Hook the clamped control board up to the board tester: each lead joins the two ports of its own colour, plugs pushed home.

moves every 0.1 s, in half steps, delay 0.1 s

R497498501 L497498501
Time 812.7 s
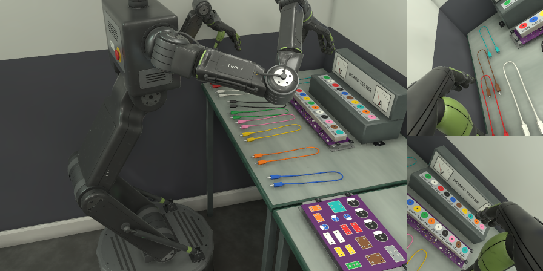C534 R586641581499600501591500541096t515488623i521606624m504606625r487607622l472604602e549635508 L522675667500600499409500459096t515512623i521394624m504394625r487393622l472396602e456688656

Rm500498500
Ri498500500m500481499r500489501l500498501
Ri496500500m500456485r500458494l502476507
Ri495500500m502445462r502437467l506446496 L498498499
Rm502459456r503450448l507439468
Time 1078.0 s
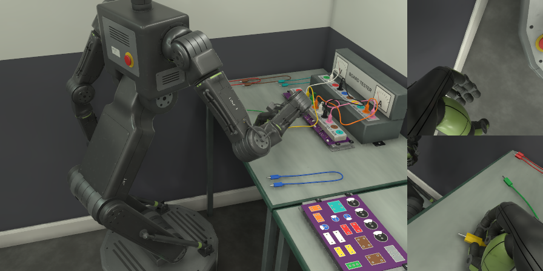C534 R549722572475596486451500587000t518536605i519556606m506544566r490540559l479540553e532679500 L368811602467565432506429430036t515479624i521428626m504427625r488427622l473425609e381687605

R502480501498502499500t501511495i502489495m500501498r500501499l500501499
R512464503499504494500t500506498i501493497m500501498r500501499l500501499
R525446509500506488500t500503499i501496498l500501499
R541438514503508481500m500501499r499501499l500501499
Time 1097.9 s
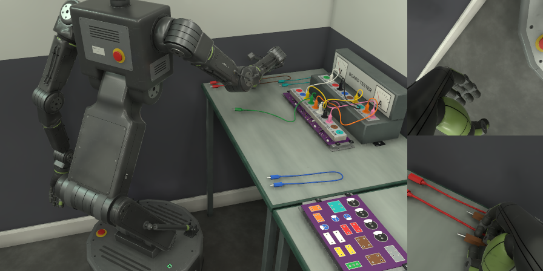C534 R548721676472596493475499597004t517533606i518561609m506543574r490541566l478539559e529673595 L345811581493565424530429436036t515479624i521428626m504427625r488427622l473425609e356687588

hold
Rt500503499i500497498
R500508496t501511496i501491495m500500497r500500498l500500498
Rt502518492i503485491r500500497l501500497
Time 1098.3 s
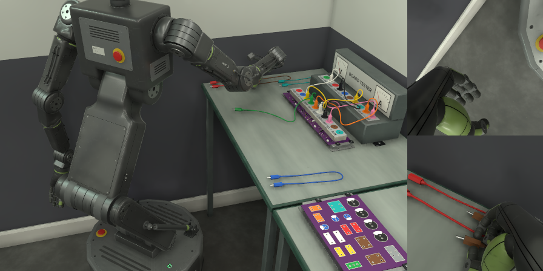C534 R548721676472596493475499597005t518530606i519557608m506543574r490541566l478539559e529673595 L345811581493565424530429436036t515479624i521428626m504427625r488427622l473425609e356687588

Rt502518491i503484490m500500497
Rt502518491i503484490m500500497r500500497l501501497
Rm500500497r500500497
R499508497i503483490m500500497l500500498
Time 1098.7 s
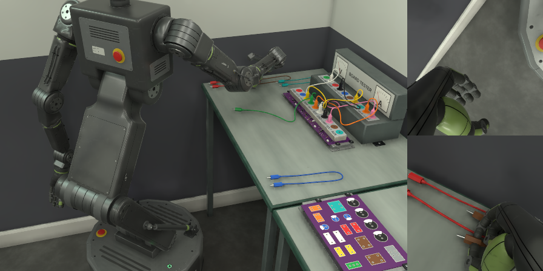C534 R548721676472596493475499597000t518534605i520556606m507544570r490541562l479540555e529673595 L345811581493565424530429436036t515479624i521428626m504427625r488427622l473425609e356687588

Rt502518490m500500497r500501497l500500498
hold
Rm500500497r500501497l500501498
hold
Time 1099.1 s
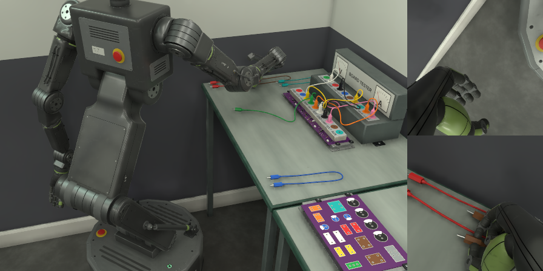C534 R548721676472596493475499597000t518535605i519556606m507544566r490541559l479540553e529673595 L345811581493565424530429436036t515479624i521428626m504427625r488427622l473425609e356687588

R502496501t502516492i503485492m500501498r500501498l500501498
R500488500t502514493i503486493m500501498
R501470498499502497500t501513493i502487493l500501499
R502450494497504493500t501509495i502490495m500501499r499501499
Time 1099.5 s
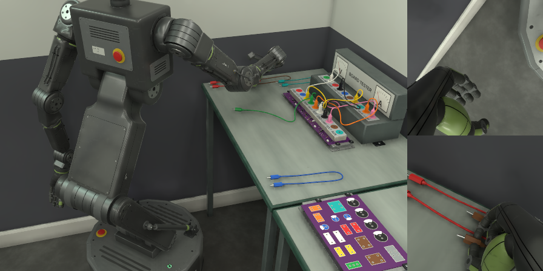C534 R548719676472596493475500597001t518534606i519556607m507544563r490542556l478541551e529673594 L345811581493565424530429436036t515479624i521428626m504427625r488427622l473425609e356687588

R501436487496506488500t500505498i501494498m500501499
R503430476496508483500
R505436470498508485500t501507496i501492496
R507452471498506489500t501508496i501491495
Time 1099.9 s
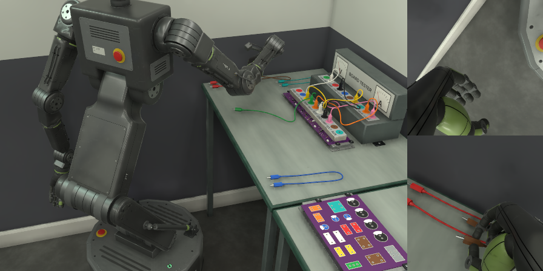C534 R549708673480598492479504598002t517534607i519556609m507545562r489543556l478542551e530675590 L345811581493565424530429436036t515479624i521428626m504427625r488427622l473425609e356687588

R504470479497504493500t501509495i501491494
R501486491t501508496i501492495
Rt500505498i501495497
hold
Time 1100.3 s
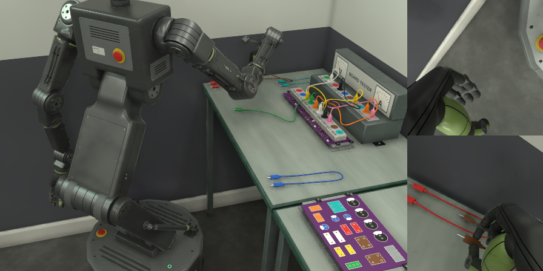C534 R550701668485599491482506598002t518534606i518556608m507546562r489543556l478542551e532675586 L345811581493565424530429436036t515479624i521428626m504427625r488427622l473425609e356687588

hold
R500498500
hold
B499499494
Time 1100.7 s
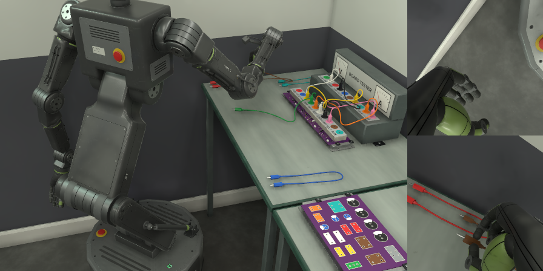C534 R550701668485598491482506598002t518534607i518556608m507546562r489543556l478542551e532675586 L345811581493565424530429436036t515479624i521428626m504427625r488427622l473425609e356687588

B497496480
B494493463
B492490448
B490488438
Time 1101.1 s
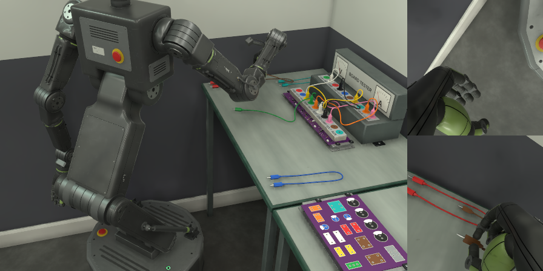C534 R555701660485598492488507599002t517534607i518556608m507546562r489543556l478542551e533675578 L346811584489565425527429435036t515479624i521428626m504427625r488427622l473425609e357687591

B489487433
B489487434
B490489442
B492491454
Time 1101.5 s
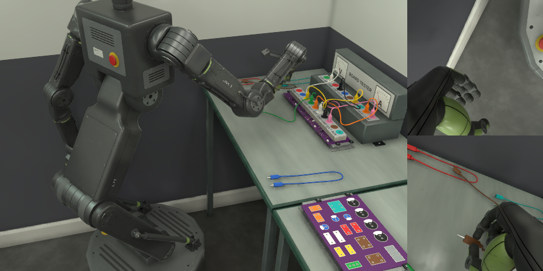C534 R572701623483598495509506599002t517534607i518556608m507546562r489543556l478542551e533675546 L352811594473565429512429430036t515479624i521428626m504427625r488427622l473425609e364687599

B495494469
B498498486
hold
hold
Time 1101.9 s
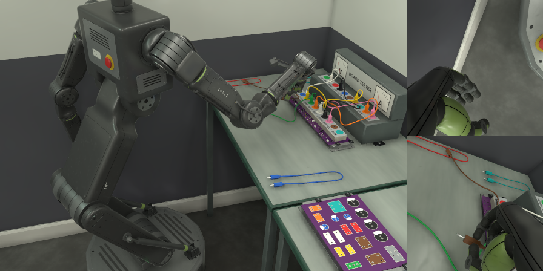C534 R576701609483598497517506598002t517534607i518556608m507546562r489543556l478542551e531675538 L354811597468565431507429430036t515479624i521428626m504427625r488427622l473425609e366687601

hold
hold
hold
R505494492497502493500
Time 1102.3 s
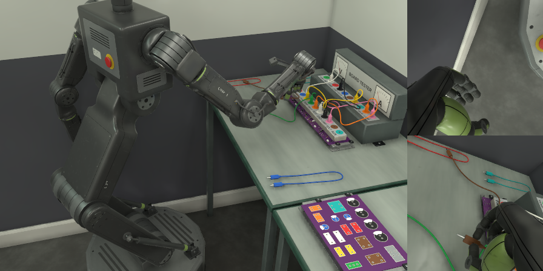C534 R576701610483598497517506598002t517534607i518556608m507546562r489543556l478542551e531675538 L354811598468565431507429430036t515479624i521428626m504427625r488427622l473425609e366687601

R510490485494504487500
R513486475493506481500
R519484467492506476500
R522482462488508471500
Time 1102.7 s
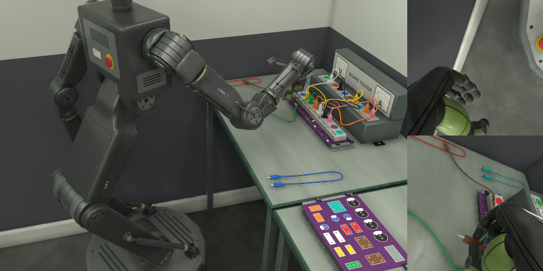C534 R579699606494600493521508597002t517534607i518556608m507546562r489543556l478542551e531676534 L354811598468565431507429430036t515479624i521428626m504427625r488427622l473425609e366687601

R525480457487508468500
R528478456486508465500
R528480456486510465500
R527480458486510465500
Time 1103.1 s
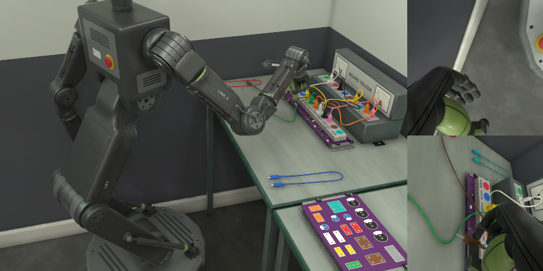C534 R585695596517597483530511595002t517534607i518556608m507546562r489543556l478542551e531676525 L354811598468565431507429430036t515479624i521428626m504427625r488427622l473425609e366687601

R525480457486510465500
R526480455485510464500
R528480456486510465500
R528482456486508465500
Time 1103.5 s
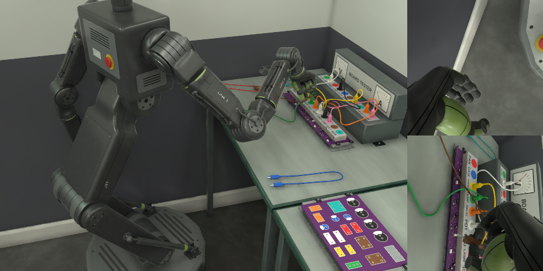C534 R592690586540587472540511591002t517534607i518556608m507546562r489543556l478542551e530676517 L354811597468565431507429430036t515479624i521428626m504427625r488427622l473425609e366687601

R528482459486508465500
R532486464484510466500
R541490469486510465500
R546496477486510465500t499504498i501494496m500500501
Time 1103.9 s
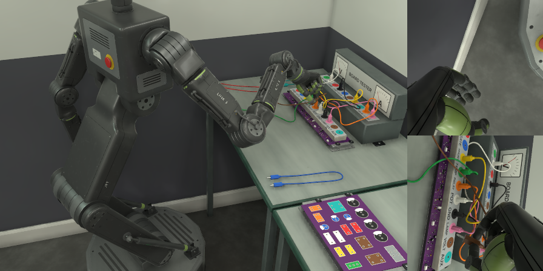C534 R600687577558571460549509587002t517534607i518556608m507546562r489543556l478542551e529675512 L354811597468565431507429430036t515479624i521428626m504427625r488427622l473425609e366687601

R551500480486510465500
R553502484486510465500
R550508484487508468500t500505498i502493496
R540528492488506474500t500506497i502492495
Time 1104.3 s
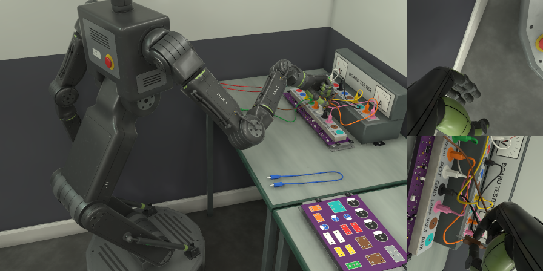C534 R611686572570550449557503582002t517534607i518556608m507546563r489543556l478542551e528676512 L354811597468565431507429430036t515479624i521428626m504427625r488427622l473425609e366687601

R532546499491504480500t501508496i501492496
R521548504496502488500t502509495i501491495
R514538504497502493500t501508496i501492496
R505522503t501505498i501494497
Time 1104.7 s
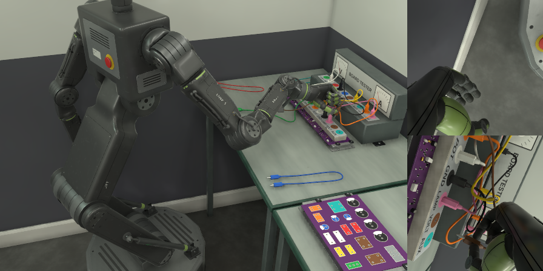C534 R618694571574538445560500580002t517534606i519556608m507546563r489543556l478542551e526679516 L354811598468565431507429430036t515479624i521428626m504427625r488427622l473425609e366687601

hold
hold
hold
hold
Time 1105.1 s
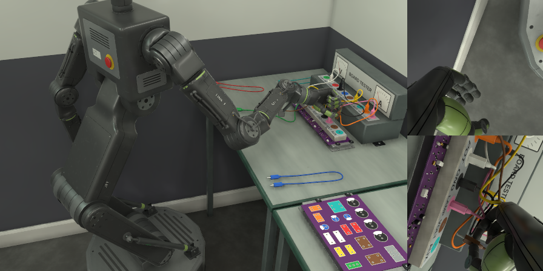C534 R618696571574538444560500580002t518534607i518556609m507546563r489543556l478542551e526679516 L354811597468565431507429430036t515479624i521428626m504427625r488427622l473425609e366687601

hold
R501498503
hold
R501500503
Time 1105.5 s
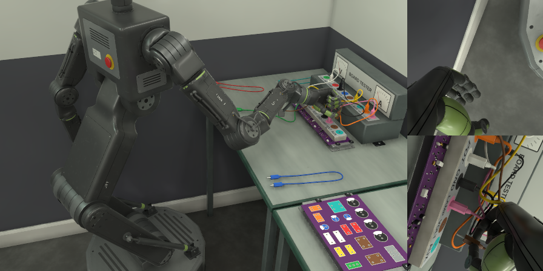C534 R618696571574538444560500580002t518534607i518556609m507546563r489543556l478542551e526679516 L354811597468565431507429430036t515479624i521428626m504427625r488427622l473425609e366687601

R501500503
hold
hold
hold
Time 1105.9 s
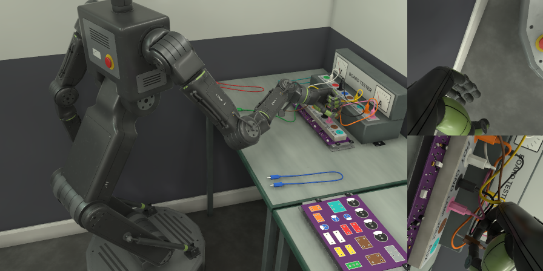C534 R618696572574538444560500580002t518534607i518556609m507546563r489543556l478542551e526679516 L354811597468565431507429430036t515479624i521428626m504427625r488427622l473425609e366687601

hold
hold
hold
hold
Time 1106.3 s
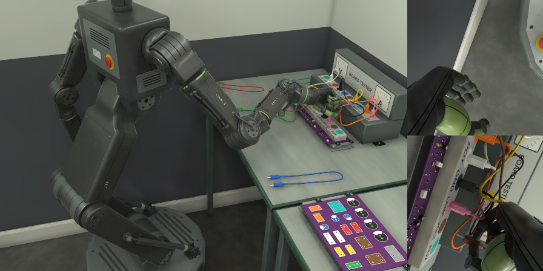C534 R618696572574538444560500580002t518534607i518556609m507546563r489543556l478542551e526679516 L354811597468565431507429430036t515479624i521428626m504427625r488427622l473425609e366687601

hold
hold
hold
hold
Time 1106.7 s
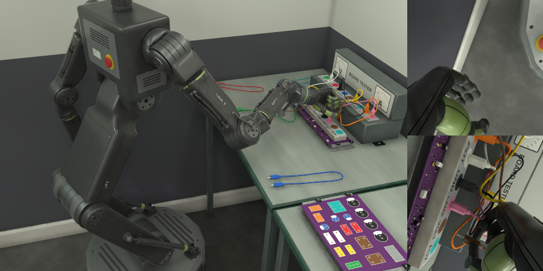C534 R618696572574538444560500580002t518534607i518556609m507546563r489543556l478542551e526679516 L354811597468565431507429430036t515479624i521428626m504427625r488427622l473425609e366687601

Rt500506497
R501502503498500499500t501509496i502491495m500499500r500500501
R500508504496500495500t501510495i502490494
R498512506494500494500
R498512503493500496500r500500499
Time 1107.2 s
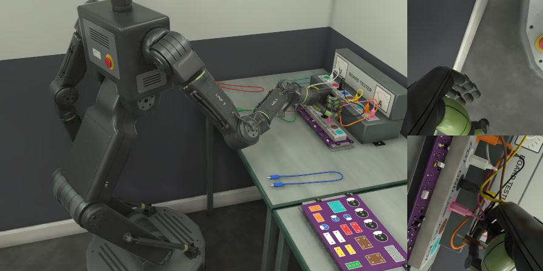C534 R618697572575535444560500580001t518534607i518556609m507545563r490543557l478542551e525680517 L354811597468565431507429430036t515479624i521428626m504427625r488427622l473425609e366687601

R500510504493500496500t501512494i502489493
R498512506493500496500t501514493i503487492
R498514506493500496500t502516491i503485490
R497516505495498497500t502518490i502483489
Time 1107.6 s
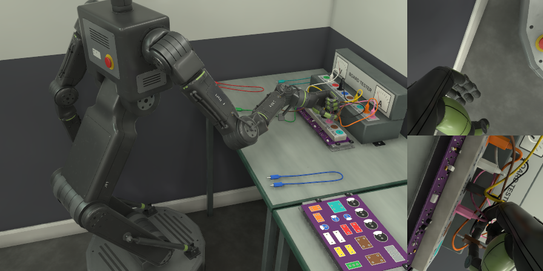C534 R618699572576530442560501580001t518534607i519556609m507545563r490543556l478542551e525681519 L354811597468565431507429430036t515479624i521428626m504427625r488427622l473425609e366687601

R498514503t502519488i504482487
R499516502t502520487i504481486
R500516504
R498514503
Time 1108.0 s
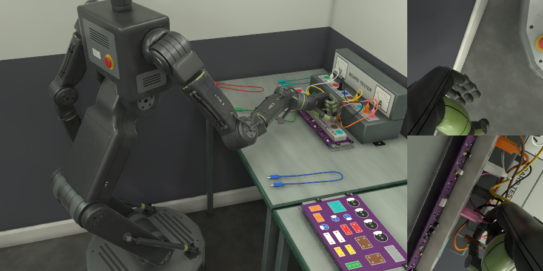C534 R618701572577529442560501580001t518535607i519556609m507545563r490543556l478542551e524681518 L354811597468565431507429430036t515479624i521428626m504427625r488427622l473425609e366687601

R498510503496500500500
R498510503
R498510506
R496512507
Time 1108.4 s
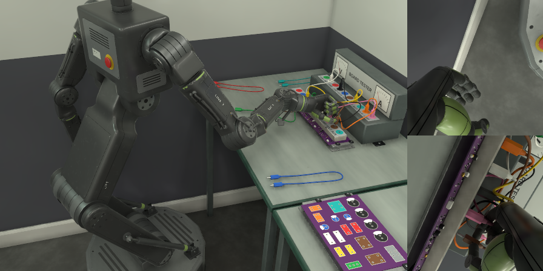C534 R618702572577528442560501580001t518535607i519556609m507545563r490543556l478542551e524681519 L354811597468565431507429430036t515479624i521428626m504427625r488427622l473425609e366687601

R502500501500500500500
hold
R502500501497500501500
R500502504
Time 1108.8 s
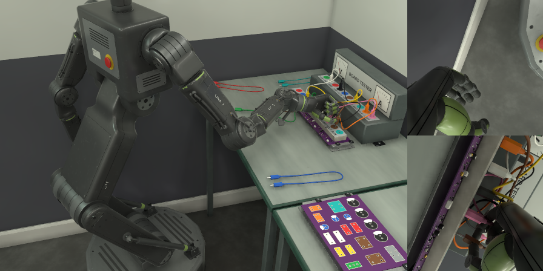C534 R619702572577529443560501580000t518535607i519556609m507545563r490543556l478542551e524681519 L354811597468565431507429430036t515479624i521428626m504427625r488427622l473425609e366687601

hold
hold
R498494503
R497488505
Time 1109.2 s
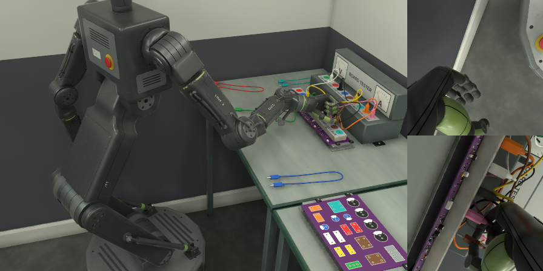C534 R619702572576529442560501580000t518535607i519556609m507545563r490543556l478542551e524681519 L354811597468565431507429430036t515479624i521428626m504427625r488427622l473425609e366687601

hold
R500494504498500499500
hold
hold
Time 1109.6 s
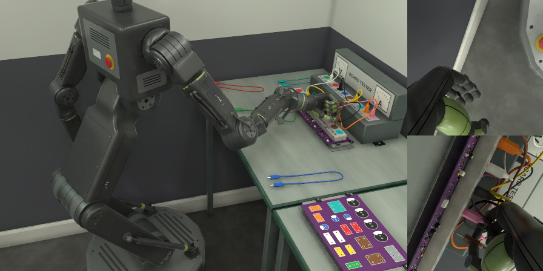C534 R618701573577528442560502580000t518535607i519556609m507545563r490543556l478542551e524681519 L354811597468565431507429430036t515479624i521428626m504427625r488427622l473425609e366687601

R499498502498500499500
R496500502496500495500
R492502505493500493500
R492504505493500493500t502518489i504482487r500501500
R494506506494500494500t502520488i504480486
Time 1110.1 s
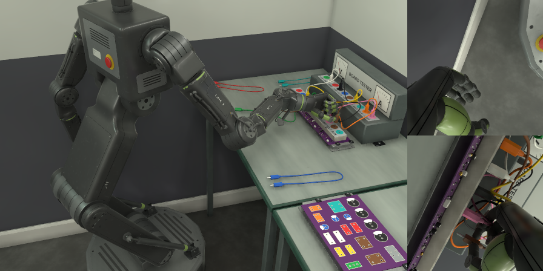C534 R618701573577523441560502580001t518535607i519556609m507545563r490543556l478542551e524682519 L354811597468565431507429430036t515479624i521428626m504427625r488427622l473425609e366687601

R495508504
R496510502
R498512503t502521487
R498512503
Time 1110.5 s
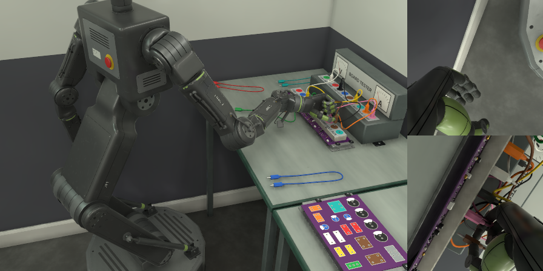C534 R617701573578521441560501580001t518535607i518556609m507545563r490543556l478542551e523682520 L354811597468565431507429430036t515479624i521428626m504427625r488427622l473425609e366687601

R498512503
R498512503
R496512502
R497510501
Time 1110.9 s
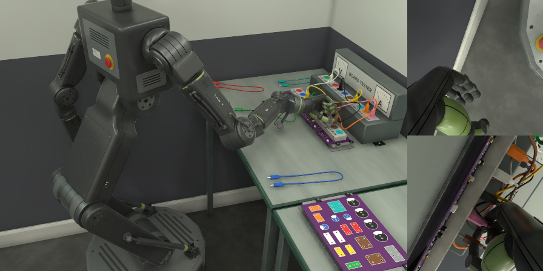C534 R617702573578521441560501580001t518535607i518556609m507545564r490543556l478542551e523682520 L354811597468565431507429430036t515479624i521428626m504427625r488427622l473425609e366687601

R502500501500500500500
R500500500
R498500499497500501500
hold
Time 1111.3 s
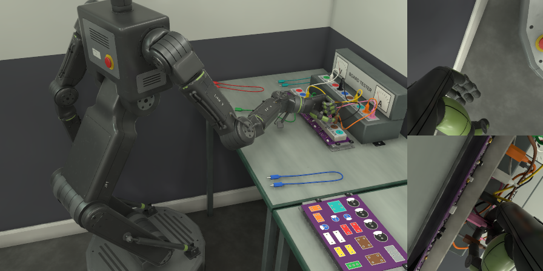C534 R617702573578522441560501580001t518535607i519556609m507545564r490543556l478542551e523682520 L354811598468565431507429430036t515479624i521428626m504427625r488427622l473425609e366687601

R499502502
hold
hold
R497498498
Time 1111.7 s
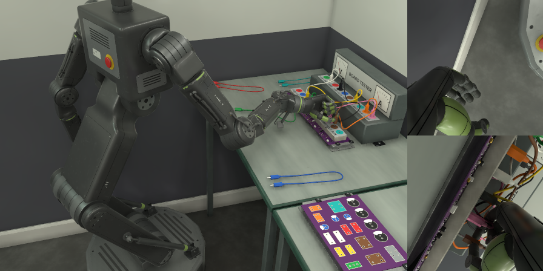C534 R617702573578521441561502580001t518535607i519556609m507545564r490543556l478542551e523682520 L354811598468565431507429430036t515479624i521428626m504427625r488427622l473425609e366687601

R495490497
R497488498
hold
hold
